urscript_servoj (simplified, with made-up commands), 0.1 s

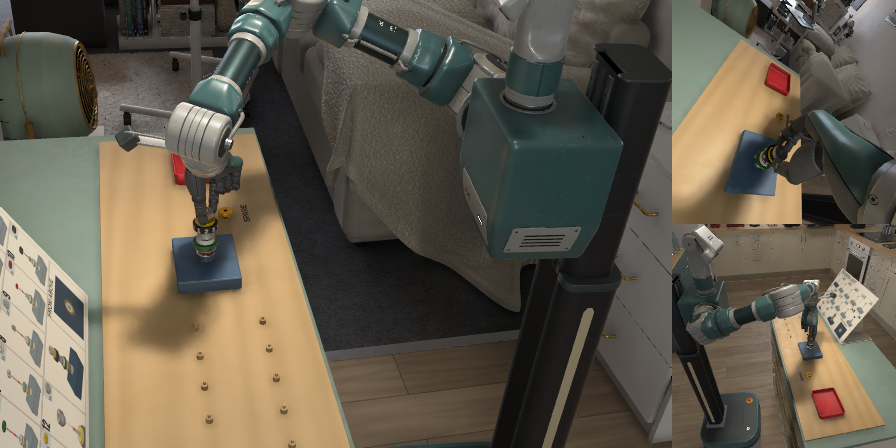R joints 115 12 -115 87 -73 109 -15, 512 -53 126, -1 0 -100, -17 -99 0, 16, tips 15 30 124, 24 62 126, 6 61 125, -10 42 57, -21 41 51. Torso joints 634. Base. Camera 504 1054 894, -14 -80 -58, -99 13 7
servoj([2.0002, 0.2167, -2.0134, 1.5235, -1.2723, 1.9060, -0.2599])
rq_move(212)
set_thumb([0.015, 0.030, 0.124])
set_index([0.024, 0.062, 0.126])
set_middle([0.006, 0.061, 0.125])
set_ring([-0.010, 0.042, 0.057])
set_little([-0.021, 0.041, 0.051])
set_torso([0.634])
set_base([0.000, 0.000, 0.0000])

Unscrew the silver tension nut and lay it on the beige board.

servoj([2.0872, 0.2805, -2.0501, 1.7571, -1.4861, 1.7299, -0.6158])
rq_move(251)
set_thumb([0.016, 0.044, 0.120])
set_index([0.023, 0.053, 0.123])
set_middle([0.006, 0.055, 0.122])
set_ring([-0.010, 0.042, 0.056])
set_base([0.000, 0.000, 0.0001])
